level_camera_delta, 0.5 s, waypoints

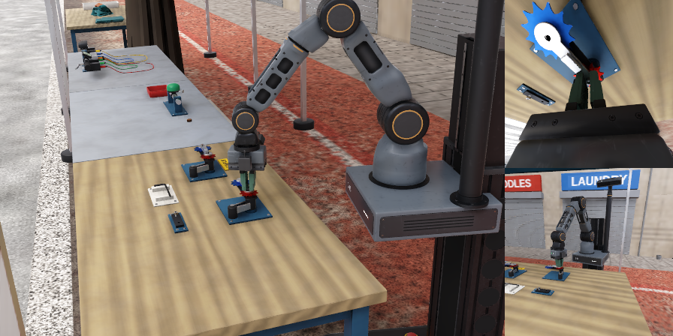R -35 618 1422, 0 100 -1, 99 0 -16, 8. Base. Camera 698, -1 37 93, 100 4 0

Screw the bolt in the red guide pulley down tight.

R500500500500523500492
